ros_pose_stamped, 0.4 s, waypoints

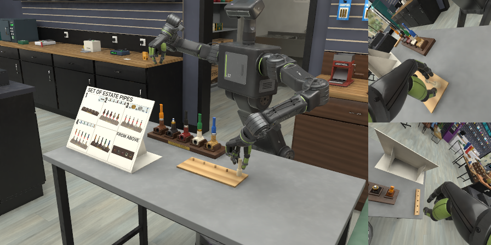R 382 -276 352, 0 0 -100, 100 0 0, 6, tips 15 32 124, 15 62 125, 7 44 74, -10 40 66, -21 39 59. L 415 400 60, 0 0 -100, 17 98 0, 33, tips 15 -23 124, 24 -71 125, 6 -71 125, -10 -40 66, -21 -39 60. Base. Camera 1250 1250 642, -53 -78 -34, -83 56 1
right_pose: {position: {x: 0.3820, y: -0.2761, z: 0.3523}, orientation: {x: -0.708, y: -0.707, z: 0.002, w: 0.000}}
right_gripper: {position: 0.0060}
right_thumb: {thumb_x: 0.0154, thumb_y: 0.0320, thumb_z: 0.1241}
right_index: {index_x: 0.0153, index_y: 0.0623, index_z: 0.1253}
right_middle: {middle_x: 0.0066, middle_y: 0.0437, middle_z: 0.0742}
right_ring: {ring_x: -0.0096, ring_y: 0.0398, ring_z: 0.0661}
right_little: {little_x: -0.0212, little_y: 0.0393, little_z: 0.0593}
left_pose: {position: {x: 0.4154, y: 0.3996, z: 0.0601}, orientation: {x: 0.087, y: 0.996, z: 0.001, w: 0.001}}
left_gripper: {position: 0.0329}
left_thumb: {thumb_x: 0.0148, thumb_y: -0.0232, thumb_z: 0.1238}
left_index: {index_x: 0.0238, index_y: -0.0710, index_z: 0.1251}
left_middle: {middle_x: 0.0063, middle_y: -0.0710, middle_z: 0.1249}
left_ring: {ring_x: -0.0097, ring_y: -0.0402, ring_z: 0.0659}
left_little: {little_x: -0.0211, little_y: -0.0391, little_z: 0.0595}
base: {forward: 0.0000, left: 0.0000, turn_left: 0.000}

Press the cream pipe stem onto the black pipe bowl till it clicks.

right_pose: {position: {x: 0.3820, y: -0.2758, z: 0.3527}, orientation: {x: -0.705, y: -0.709, z: 0.001, w: 0.001}}
right_gripper: {position: 0.0057}
right_thumb: {thumb_x: 0.0154, thumb_y: 0.0315, thumb_z: 0.1240}
right_index: {index_x: 0.0153, index_y: 0.0625, index_z: 0.1255}
right_middle: {middle_x: 0.0065, middle_y: 0.0438, middle_z: 0.0744}
right_ring: {ring_x: -0.0097, ring_y: 0.0397, ring_z: 0.0660}
right_little: {little_x: -0.0214, little_y: 0.0397, little_z: 0.0589}
left_pose: {position: {x: 0.4151, y: 0.3998, z: 0.0570}, orientation: {x: 0.087, y: 0.996, z: 0.001, w: 0.000}}
left_thumb: {thumb_x: 0.0149, thumb_y: -0.0230, thumb_z: 0.1238}
left_ring: {ring_x: -0.0098, ring_y: -0.0393, ring_z: 0.0651}
left_little: {little_x: -0.0209, little_y: -0.0390, little_z: 0.0595}
base: {forward: 0.0000, left: -0.0003, turn_left: 0.000}
